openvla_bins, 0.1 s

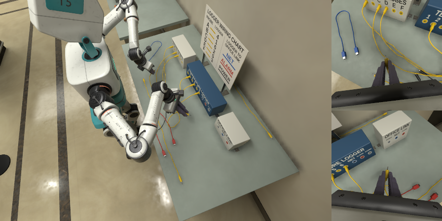R 115 16 941, 56 47 68, -34 88 -32, 11. L -98 -276 1153, 29 16 94, 79 52 -33, 11. Base. Camera 973, -7 -47 -88

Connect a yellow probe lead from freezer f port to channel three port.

127 110 137 129 123 116 0 139 119 128 129 134 140 1 128 128 128
